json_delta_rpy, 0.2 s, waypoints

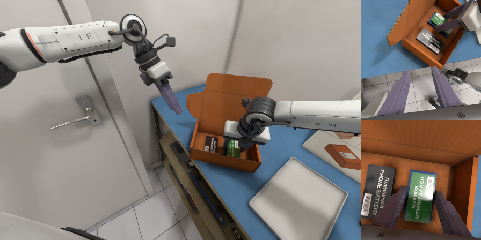R 532 -97 882, 31 0 -95, 2 -100 0, 58. L 516 148 1043, 3 -42 -91, -69 -66 28, 44. Base. Camera 150 23 1332, 72 21 -67, 28 -96 0

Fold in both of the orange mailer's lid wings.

{"right": {"position": {"x": 0.5, "y": 0.1, "z": 22.5}}, "left": {"position": {"x": 12.2, "y": 1.0, "z": -4.0}, "rotation": {"roll": 0.1, "pitch": -2.6, "yaw": -5.3}}}
